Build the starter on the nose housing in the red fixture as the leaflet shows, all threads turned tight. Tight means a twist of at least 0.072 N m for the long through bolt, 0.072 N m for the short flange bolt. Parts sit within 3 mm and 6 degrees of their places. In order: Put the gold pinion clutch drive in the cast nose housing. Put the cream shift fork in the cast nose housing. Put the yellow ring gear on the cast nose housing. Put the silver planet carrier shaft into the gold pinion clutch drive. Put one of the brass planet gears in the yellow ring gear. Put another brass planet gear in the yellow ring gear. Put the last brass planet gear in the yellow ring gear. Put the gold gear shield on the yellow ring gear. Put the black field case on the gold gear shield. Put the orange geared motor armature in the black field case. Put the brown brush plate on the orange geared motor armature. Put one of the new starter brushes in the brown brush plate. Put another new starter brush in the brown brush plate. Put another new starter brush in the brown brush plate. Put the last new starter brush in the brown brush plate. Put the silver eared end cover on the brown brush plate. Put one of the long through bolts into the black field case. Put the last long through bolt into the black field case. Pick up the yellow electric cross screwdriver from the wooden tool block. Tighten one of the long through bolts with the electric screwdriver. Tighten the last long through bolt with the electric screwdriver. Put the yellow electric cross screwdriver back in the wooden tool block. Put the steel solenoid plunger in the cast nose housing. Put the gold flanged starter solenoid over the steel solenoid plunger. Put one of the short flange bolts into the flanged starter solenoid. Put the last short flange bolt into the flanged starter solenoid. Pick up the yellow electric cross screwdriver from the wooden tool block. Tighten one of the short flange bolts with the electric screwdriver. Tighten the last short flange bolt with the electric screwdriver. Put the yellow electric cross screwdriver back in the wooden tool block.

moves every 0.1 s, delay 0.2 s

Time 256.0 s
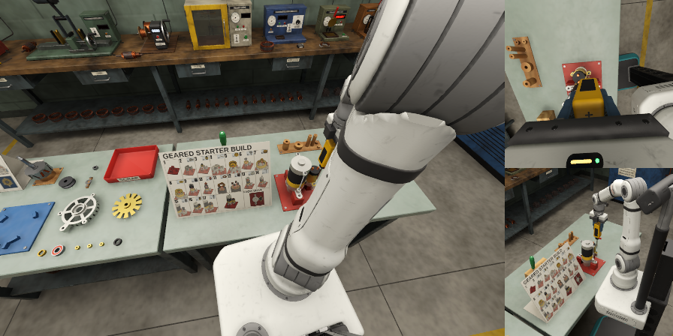C553 R566623356503600500515499401042e533514285 E485553

hold
R500504499500500501500
R499509499
R499512499
R500510500
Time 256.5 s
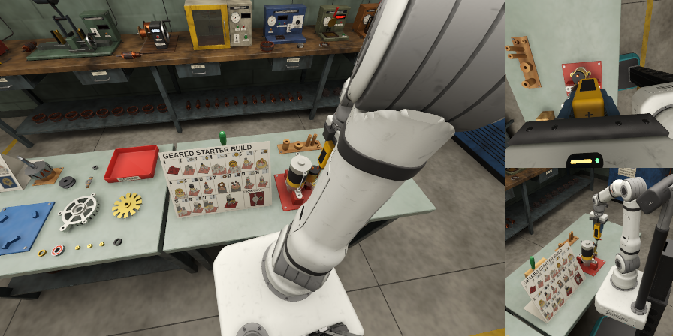C553 R566624356502600500516500401042e533514287 E485553

R500508500
R500506500
R500504500
R500504500
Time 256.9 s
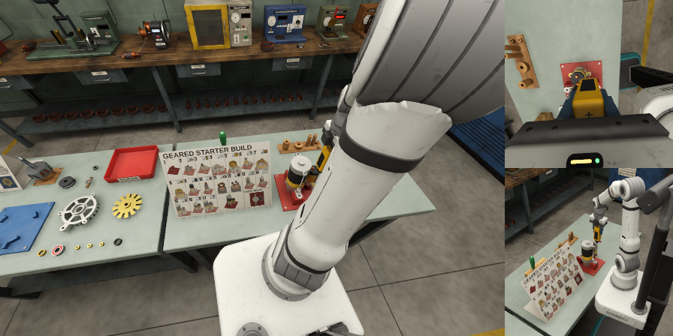C553 R566629356502600500515500401042e534514289 E485553

R499505500
R499506500
R499507500
hold
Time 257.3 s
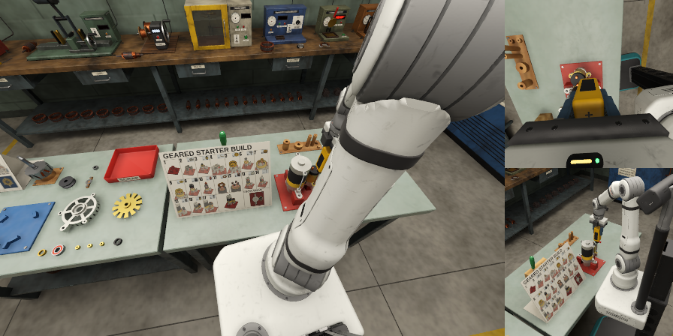C553 R566629356502600500515500401042e535514290 E485553

hold
hold
R500507500
hold
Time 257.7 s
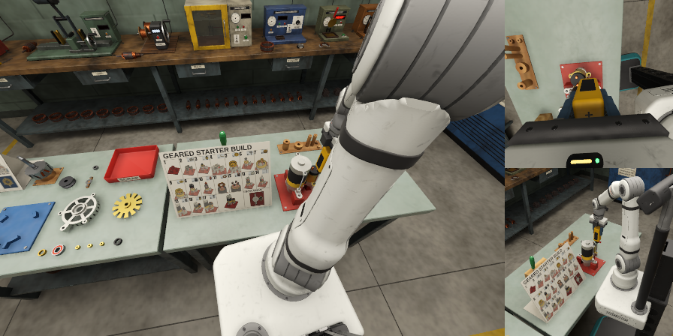C553 R566629356502600500516500401042e535514290 E485553

hold
hold
R499507500
hold
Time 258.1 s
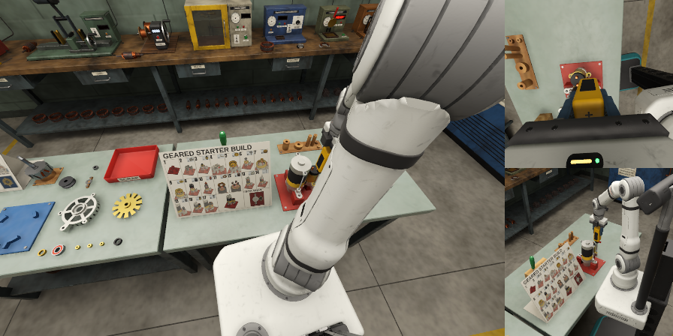C553 R566630356502600500516500401042e535514290 E485553

hold
hold
hold
hold
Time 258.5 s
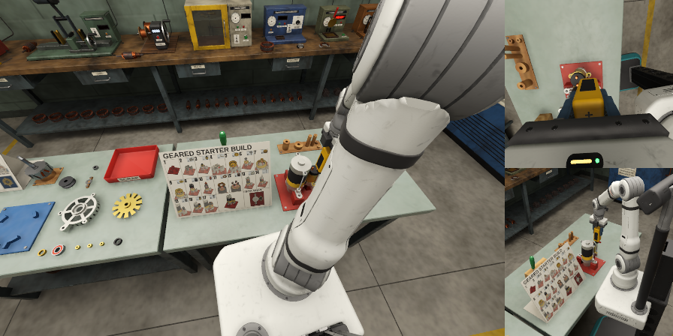C553 R566630356502600500516500401042e535514290 E485553

hold
hold
R499506500
hold
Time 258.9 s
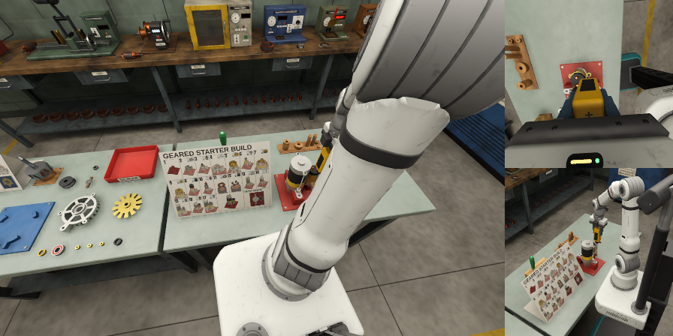C553 R566630356502600500516500401042e535514290 E485553

R500506500
hold
R500506500
hold
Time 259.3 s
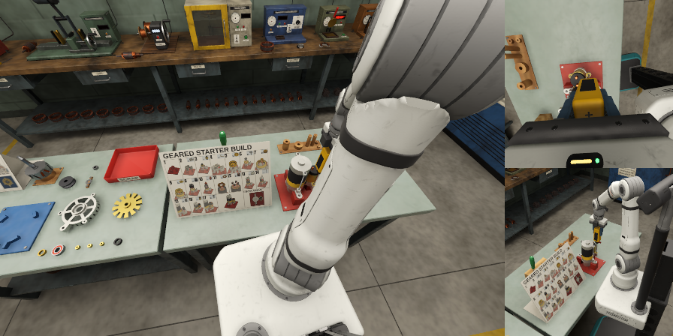C553 R566630356502600500516500401042e535514290 E485553

hold
hold
R499506500
hold
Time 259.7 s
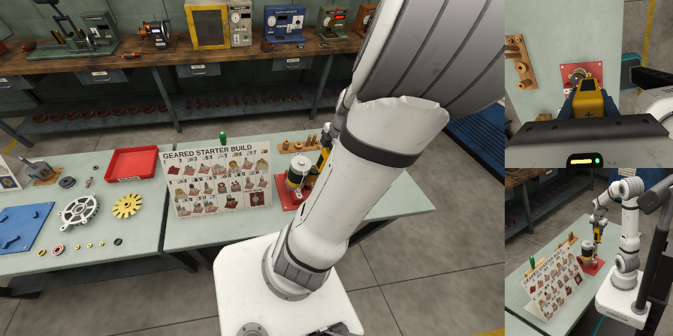C553 R566630356502600500516500401042e535514290 E485553

hold
hold
hold
hold
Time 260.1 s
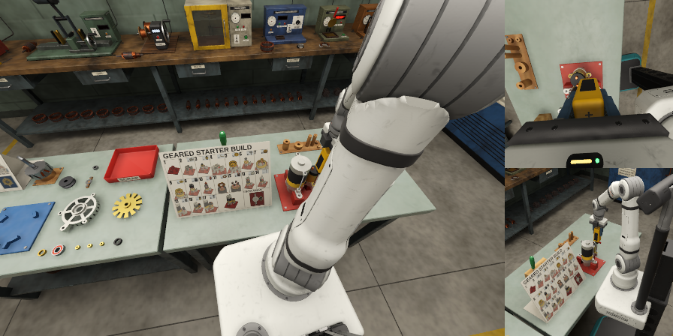C553 R566630356502600500516500401042e535514290 E485553

hold
hold
R500503500
R500500500
R500499500500500501500
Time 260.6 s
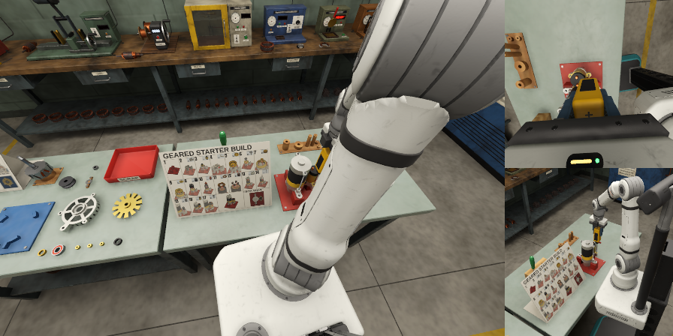C553 R566630356502600500518500402042e535514290 E485553

R500499500500498501500
R499498500500497501500
R499496500
R499489499
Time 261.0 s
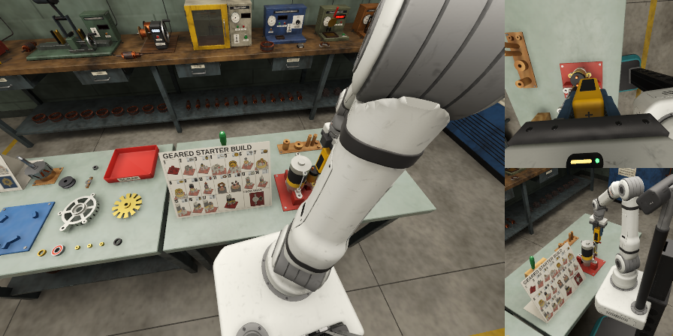C553 R566630356502600500520500402042e535514290 E485553

R499480499
R500468500
R500457501
R496447504
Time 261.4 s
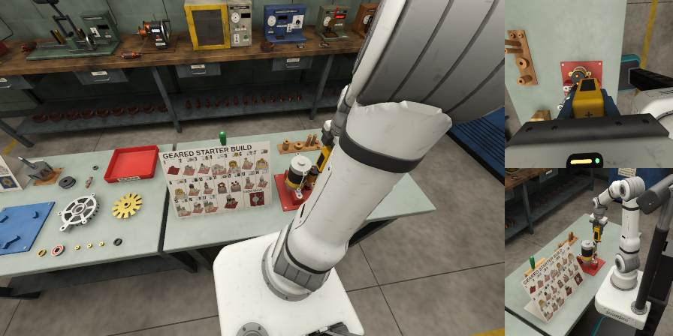C553 R566625356501600500521500402042e533514286 E485553

R490443507
R479446515500501500500
R468454523
R458469530500501500500
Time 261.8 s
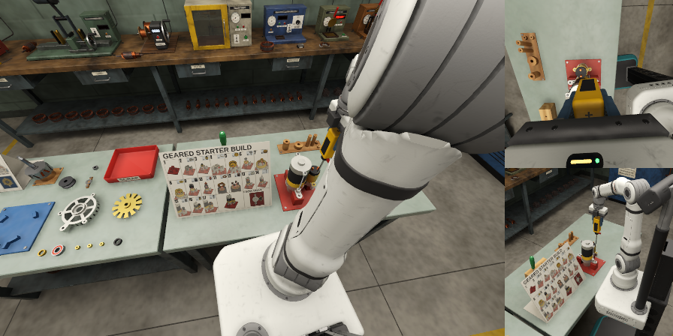C553 R562602359502600500520500402042e529513278 E485553

R452483534
R450497536500501501500
R449505537500501501500
R449513537
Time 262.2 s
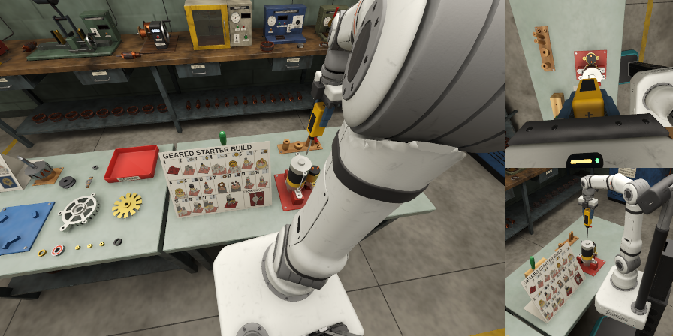C553 R546593370502600500519499402042e529513283 E485553

R449517536500501500500
R450521534500502500500
R451524534
R453527534501501501500
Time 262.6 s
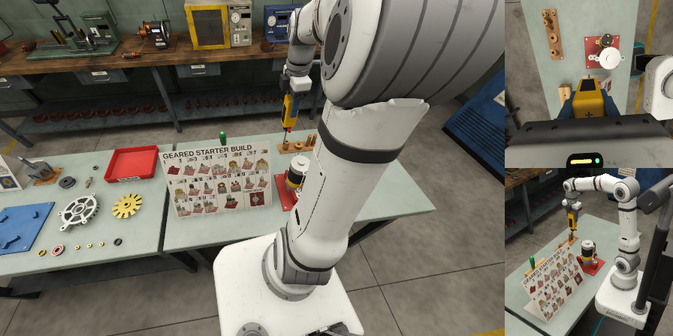C553 R526598384502600499518499402042e526515297 E485553

R453529533501501501500
R454531532
R455533531500501500500
R458535530
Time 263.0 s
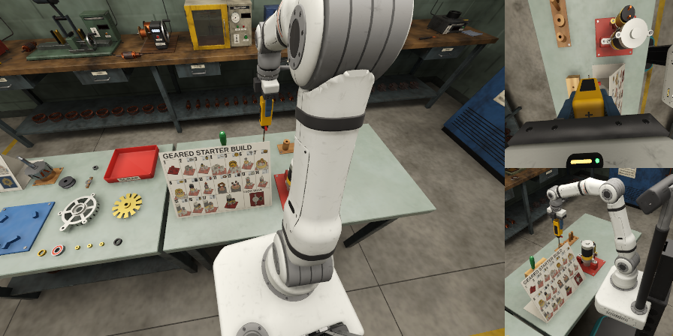C553 R507609397502600500516499401042e520521313 E485553

R462535528
R468532523501501501500
R475527517
R484522511
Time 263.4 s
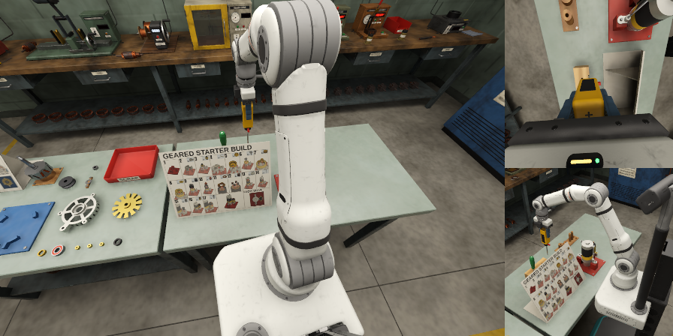C553 R491622409502600499515499401042e512530327 E485553

R491516506
R496509503
hold
hold
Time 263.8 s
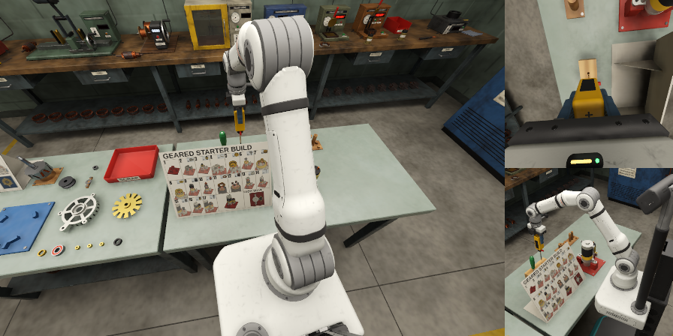C553 R485631413501600500515500401042e509534332 E485553

hold
R501506499500500499500
R502513499
R502516499
R501513499500501500500
